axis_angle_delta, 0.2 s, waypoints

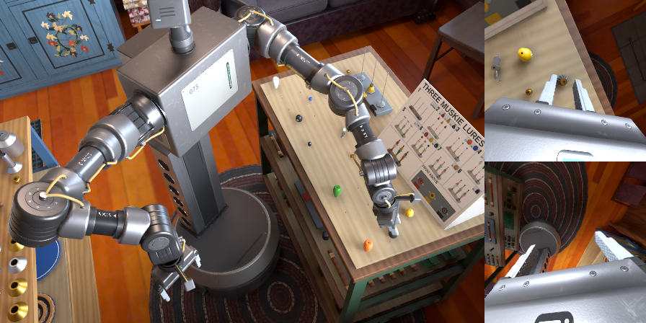R 365 -430 241, 0 0 -100, 0 -100 0, 110. L 720 153 72, 36 13 -92, 34 -94 0, 32. Base. Camera 857 -604 1355, -44 41 -80, 76 64 -9

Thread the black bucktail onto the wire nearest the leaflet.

right position: 0.0 0.0 0.0
left position: -0.1 0.0 -1.7; rotation: 0.39 -0.85 0.35 0.1
